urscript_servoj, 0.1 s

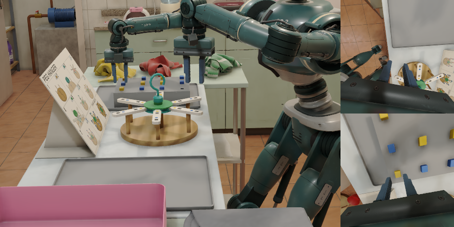R joints 84 63 -84 67 -93 90 -66, 508 -496 111, 0 -1 -100, -94 34 0, 32. L joints 102 34 -82 100 -78 102 -59, 441 123 259, 0 0 -100, 80 -60 0, 30. Torso joints 384. Base. Camera 1038 1613 697, -31 -89 -32, -94 34 -3
servoj([1.4629, 1.0959, -1.4693, 1.1727, -1.6304, 1.5623, -1.1529]) # right
rq_move(181) # right
servoj([1.7795, 0.5916, -1.4341, 1.7375, -1.3538, 1.7887, -1.0384]) # left
rq_move(185) # left
set_torso([0.384])
set_base([0.000, 0.000, 0.0000])

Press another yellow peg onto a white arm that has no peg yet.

servoj([1.4631, 1.0965, -1.4695, 1.1765, -1.6317, 1.5620, -1.1470]) # right
set_base([0.000, 0.000, -0.0003])
